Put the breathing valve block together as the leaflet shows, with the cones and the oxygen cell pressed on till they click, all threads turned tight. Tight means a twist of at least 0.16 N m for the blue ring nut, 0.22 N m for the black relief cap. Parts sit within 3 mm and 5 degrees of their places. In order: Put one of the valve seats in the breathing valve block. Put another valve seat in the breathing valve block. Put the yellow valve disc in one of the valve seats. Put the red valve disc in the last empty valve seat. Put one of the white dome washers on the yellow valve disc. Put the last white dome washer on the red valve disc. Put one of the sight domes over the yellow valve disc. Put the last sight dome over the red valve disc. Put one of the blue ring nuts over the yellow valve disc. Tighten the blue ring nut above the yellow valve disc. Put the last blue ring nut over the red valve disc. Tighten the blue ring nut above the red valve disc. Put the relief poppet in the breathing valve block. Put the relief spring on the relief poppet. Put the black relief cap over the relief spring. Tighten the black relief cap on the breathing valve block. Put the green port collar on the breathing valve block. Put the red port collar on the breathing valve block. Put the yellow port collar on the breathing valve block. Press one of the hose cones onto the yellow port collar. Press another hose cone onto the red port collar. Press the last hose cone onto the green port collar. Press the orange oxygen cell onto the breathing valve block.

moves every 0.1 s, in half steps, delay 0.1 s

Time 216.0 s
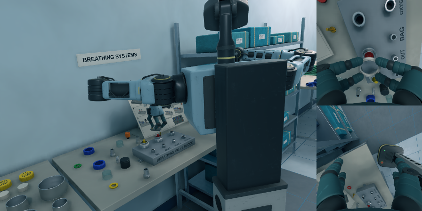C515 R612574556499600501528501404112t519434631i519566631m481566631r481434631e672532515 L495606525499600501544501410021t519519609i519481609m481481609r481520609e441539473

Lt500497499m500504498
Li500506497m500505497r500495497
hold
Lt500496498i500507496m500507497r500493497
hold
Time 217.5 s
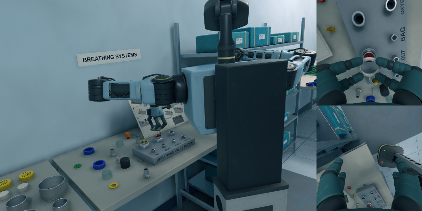C515 R610575559500600500528500404112t519434631i519566631m481566631r481434631e672532516 L494609528500600500545500410022t519519609i519481609m481481609r481520609e441539474

L501530496i500506497m500505497r500494497
L500530497
L500530497t500495497i500507496m500507496r500493496
L500530497
L500528497
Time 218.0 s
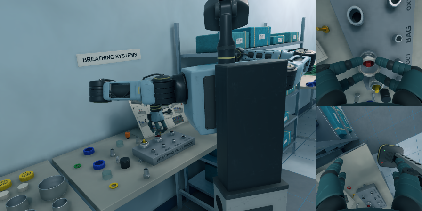C515 R610575559500600500528500404112t519434631i519566631m481566631r481434631e672532516 L494615527500600500545500410021t519519609i519481609m481481609r481520609e441542475

L500528497
L500526497
L501522499
L501514499t500497498i500505497m500505497r500495497
Lt500498499i500504498m500504498r500496498
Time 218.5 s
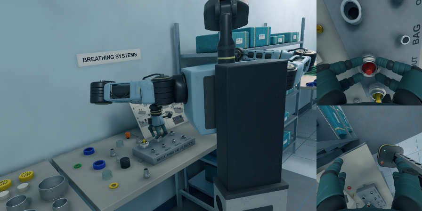C515 R610575559500600500528500404112t519434631i519566631m481566631r481434631e672532516 L494621527500600500545500410021t519519609i519481609m481481609r481520609e442543476

hold
L500500497
hold
Lt500496498i500506497m500505497r500494497
Lt500497498i500505497m500504497r500496497
Lt500499499i500502499m500502499r500499499
Lt500501500i500499500m500499500r500501500
Lt500504500i500496500m500497500r500503500
Lt500505500i500495500m500495500r500505500
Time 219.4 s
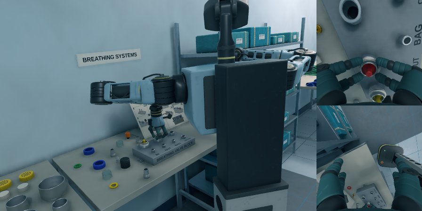C515 R610575559500600500528500404112t519434631i519566631m481566631r481434631e672532516 L494621527500600500545500410023t519520609i519480609m481480609r481520609e442543476

Lt500509504i500491504m500491504r500509504
Lt500506504r500506504
Lt500504503i500496503m500495503r500504503
Lm500499501
hold
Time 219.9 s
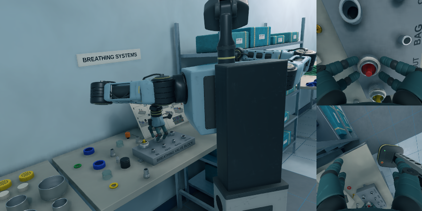C515 R610575559500600500528500404112t519434631i519566631m481566631r481434631e672532516 L494621527500600500545500410040t519528612i519472612m481472613r481528612e442543476

L501496499
L501482499
L501460499
L500426497
L500402497
L500418497
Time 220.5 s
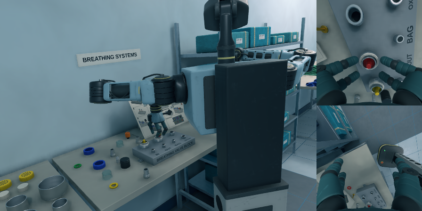C515 R610575559500600500528500404112t519434631i519566631m481566631r481434631e672532516 L494611527500600500545500410040t519528612i519472612m481472613r481528612e441541474

L500452497
hold
L500494500
hold
hold
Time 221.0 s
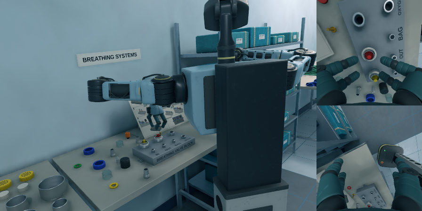C515 R610575559500600500528500404112t519434631i519566631m481566631r481434631e672532516 L494605527500600500544500410040t519528612i519472612m481472613r481528612e441539473

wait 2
Lt500505506i500495506m500495506r500505506
Lt500517515i500483515m500483515r500517515
Lt500529518i500470518m500470518r500530518
Lt500529513i500471514m500471514r500529514
Lt500522505i500478506m500477506r500522506
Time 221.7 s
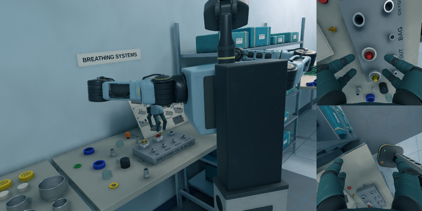C515 R610575559500600500528500404112t519434631i519566631m481566631r481434631e672532516 L494605527500600500545500410082t519550629i519452628m481452628r481548628e441539473

Lt500511500i500487501m500487501r500513501
hold
hold
L484504502500496500500t500494500i500506500m500506500r500494500
L466508506500492500500t500488500i500512500m500512500r500488500
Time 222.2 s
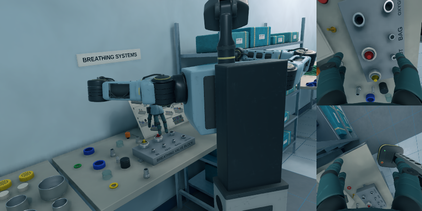C515 R610575559500600500528500404112t519434631i519566631m481566631r481434631e672532516 L494605527500600500545500410111t518566631i519434631m481434631r481566631e441539473

L434514517500480500500t500488500
L408518523501470501500t500489499i500511499m500510499r500489499
L389520529501458501500t500489500i500511500m500510500r500489500
L383522529501450501500t500488500i500511500m500511500r500489500e493502473
L382522530500446500500t500488500i500512500m500512500r500488500e494502483
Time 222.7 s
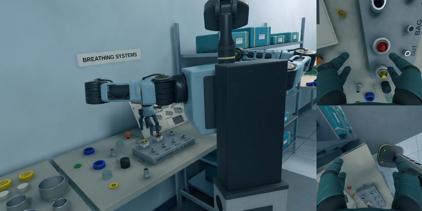C515 R610575559500600500528500404112t519434631i519566631m481566631r481434631e672532516 L478608532500600500561500420081t519548631i519451631m481450631r481549631e439541466

L382524530501444501500t500488500i500511500m500511500r500489500e497502492
L383524532501444501500t500488500i500511500m500511500r500489500e499504496
L382522530501444501500t500495500i500512500m500511500r500488500e500502506
L382522530501448501500t500495500i500505500m500510500r500495500
L386522529501456501500t500496500i500505500m500505500r500495500
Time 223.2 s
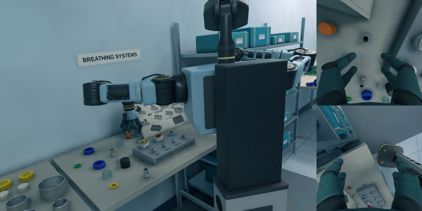C515 R610575559500600500528500404112t519434631i519566631m481566631r481434631e672532516 L453614539501600500587499451049t519533631i519467631m481466631r481533631e438541466

L408518523500468503500t500496499i500506499m500506499r500494499
L435512518501480501500t500485496i500524494m500522494r500476494
L466506509t500495499i500508498m500509498r500492498
L486500503501496501500t500503501i500497501m500497501r500503501
Lt500508502
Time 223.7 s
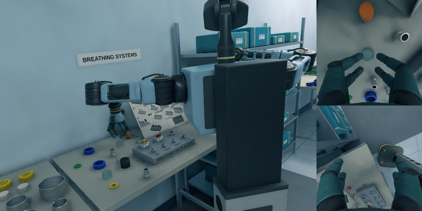C515 R610575559500600500528500404112t519434631i519566631m481566631r481434631e672532516 L437617543501600500595499468024t519522629i519481629m481482629r481519629e439542469

Lm500491502
hold
hold
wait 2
L504500499
hold
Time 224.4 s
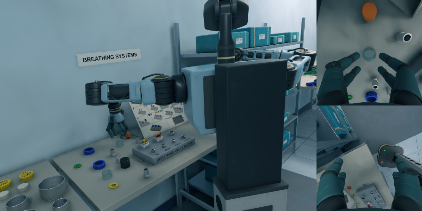C515 R610575559500600500528500404112t519434631i519566631m481566631r481434631e672532516 L437617543500600500595500468041t519529631i519471631m481471631r481529631e439542469

hold
L501498499
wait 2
L500510500
L499522501
L499538501
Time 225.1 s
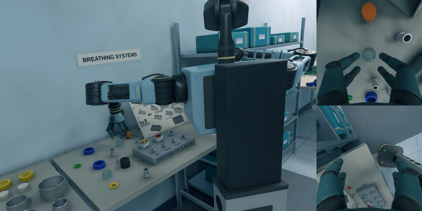C515 R610575559500600500528500404112t519434631i519566631m481566631r481434631e672532516 L437618544500600500595500468041t519529631i519471631m481471631r481529631e439542470

L500546500
L501546499
L501538499
L501524499501500501500
hold
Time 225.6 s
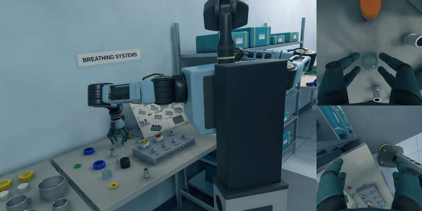C515 R610575559500600500528500404112t519434631i519566631m481566631r481434631e672532516 L437627544501600500595499468041t519529631i519471631m481471631r481529631e440544472

hold
Lt500495500i500506500m500505500r500494500
hold
Lm500505500
Lt500495500i500506500m500505500r500494500
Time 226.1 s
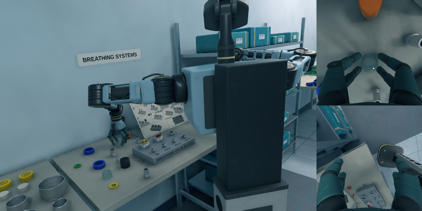C515 R610575559500600500528500404112t519434631i519566631m481566631r481434631e672532516 L437628544500600500595500468032t519525631i519476631m481475631r481524631e440545472

Lt500495500i500506500m500505500r500494500
Li500506500m500505500r500494500
Lt500495500i500506500m500505500r500494500
Li500501500m500501500r500499500
Lt500499500i500503499m500502499r500497499
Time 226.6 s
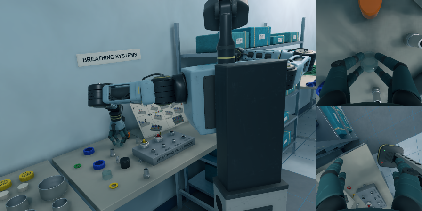C515 R610575559500600500528500404112t519434631i519566631m481566631r481434631e672532516 L437628544500600500595500468021t519519631i519481632m481480632r481519632e440545472

Lt500498499i500508497m500507498r500492497
Lt500495498i500513495m500512496r500487495
Lr500488496
Li500511496
Lm500509497
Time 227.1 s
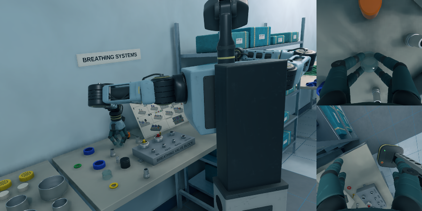C515 R610575559500600500528500404112t519434631i519566631m481566631r481434631e672532516 L437628544500600500595500468018t519518631i519483631m481482631r481518631e440545472

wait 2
L503484497
L508468491500502500500
L531452474500512500500
L557446452500522500500
L577444438500534500500
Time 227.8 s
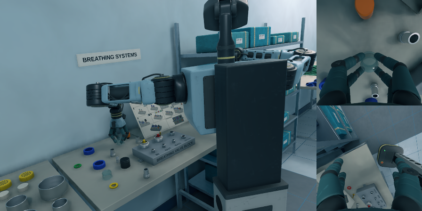C515 R610575559500600500528500404112t519434631i519566631m481566631r481434631e672532516 L441621541500600500593500463018t519518631i519483631m481482631r481518631e439543467

L585448429500540500500
L588450426499546499500
L589454425499548499500
L591454426499550499500
L591456426497550500500
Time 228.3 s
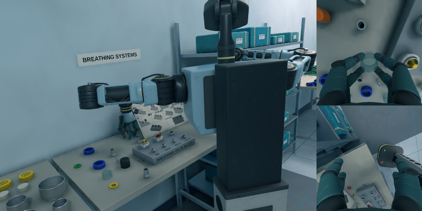C515 R610575559500600500528500404112t519434631i519566631m481566631r481434631e672532516 L458611526500600501577501436018t519518631i519483631m481482631r481518631e437542453

L591456426497546500500
L587458428499540499500
L571466441499530499500
L552476455499518499500
L529488475
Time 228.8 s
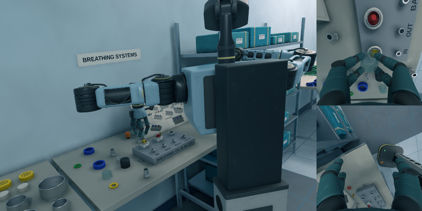C515 R610575559500600500528500404112t519434631i519566631m481566631r481434631e672532516 L475603513499600501557501418018t519518631i519483631m481482631r481518631e437542446

L514494488499504499500
L504498496
hold
hold
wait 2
L499510499
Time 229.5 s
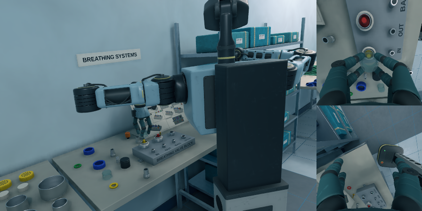C515 R610575559500600500528500404112t519434631i519566631m481566631r481434631e672532516 L476603511500600500556500417018t519518631i519483631m481482631r481518631e437541446

L497522500
L497530500
L499530499
L500532497
L501530499
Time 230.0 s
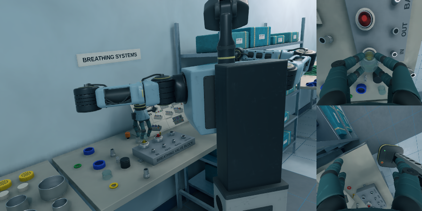C515 R610575559500600500528500404112t519434631i519566631m481566631r481434631e672532516 L476608512500600500556500417018t519518631i519483631m481482631r481518631e437542446

L501526499
L501518499
L501510499
hold
hold
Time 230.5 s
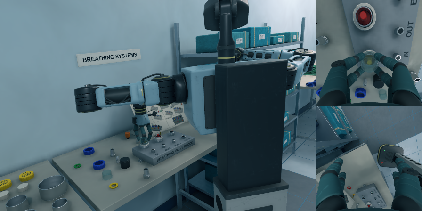C515 R610575559500600500528500404112t519434631i519566631m481566631r481434631e672532516 L476612512500600500556500417018t519518630i519483631m481482631r481518631e437542447

Lt500495498i500510497
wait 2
Lt500498500i500505499m500504499r500494499
Lt500500501i500501500m500501500r500501500
Lt500503500i500498500m500498500r500502500
Lt500504500i500496500m500496500r500504500
Lt500507500i500492500m500493500r500507500
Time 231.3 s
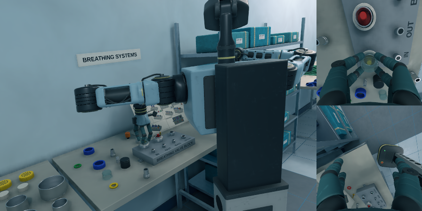C515 R610575559500600500528500404112t519434631i519566631m481566631r481434631e672532516 L476612512500600500556500417021t519519631i519481631m481480631r481520632e437542447

Lt500508500i500491499m500493500r500507499
Lt500504500i500494499m500496500r500505499
Li500498500r500501500
L500490497
L500474497
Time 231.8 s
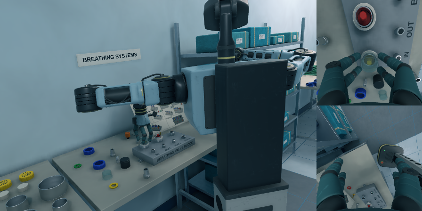C515 R610575559500600500528500404112t519434631i519566631m481566631r481434631e672532516 L476612512500600500556500417036t519526631i519473631m481474631r481527631e437542447

L493448490500496500500t500503500i500498500m500497500r500503500
L481424473500488500500r500503500
Re499498501 L462426450500476500500e512510422
L444454423500466500500
L429488406500458500500i500499500
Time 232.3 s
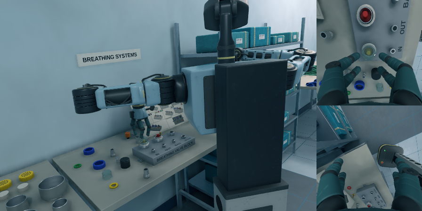C515 R610575559500600500528500404112t519434631i519566631m481566631r481434631e672532516 L472601507500600501562501422041t519529631i519472631m481472631r481529631e439543435

L422516397499454499500
L421530395497450500500e566516372
L422540397497448500500e573512384
L423546398499446501500e579512396
L423550398499448501500e578504411
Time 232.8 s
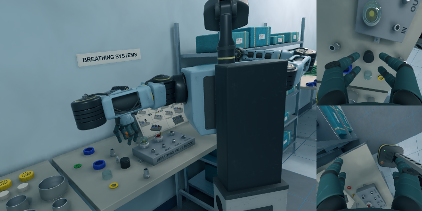C515 R610575559500600500528500404112t519434631i519566631m481566631r481434631e672532516 L456604487501600501585500447041t519529631i519471631m481471631r481529631e452547408

L423552398499452501500e574502427
L423552398499456501500e568494438
L434546411499464501500e550480457
L448534430499476501500e531462471
L467520454499486501500e511462491
